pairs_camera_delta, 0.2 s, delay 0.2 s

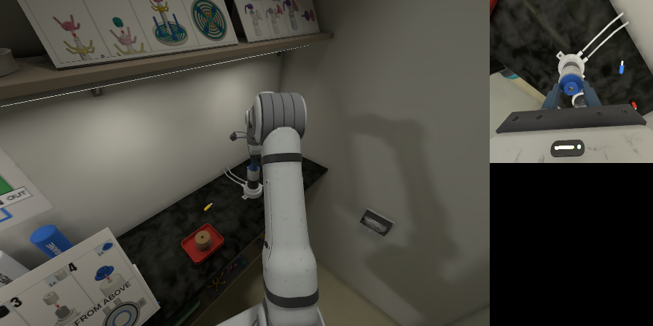R 39 8 894, 0 79 61, -10 -61 79, 42. Base. Camera 726, 0 -79 -61

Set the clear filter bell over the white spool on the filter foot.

position x=+0 y=-7 z=-7 rotation rx=+0.0 ry=+0.1 rz=+0.1 grip=+40 | base forward=+0 left=+0 turn_left=+0.0
